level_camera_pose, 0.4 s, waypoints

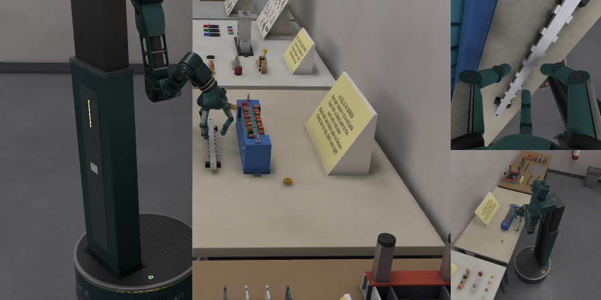R -23 795 1766, 0 100 0, -100 0 -5, 55, tips 0 -36 152, 31 18 152, -31 18 153. Base. Camera 856, 1 44 90, 100 -3 0
R494699691500600500400500495055t500500500i500500500m500500500 B500500500

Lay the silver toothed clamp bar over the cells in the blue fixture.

R494705691500600499400500495056t500501500i500499500m501499500
